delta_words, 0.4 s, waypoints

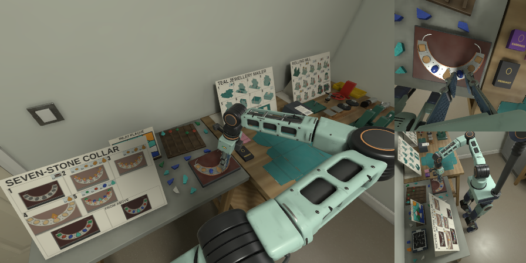R 129 647 484, -2 100 3, 57 -1 82, 22. Base. Head -29 43. Camera 1557, 0 68 73, 100 0 0

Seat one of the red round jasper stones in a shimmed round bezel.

R left 8 up 16 away 13 cw 2 open 4 B500500500
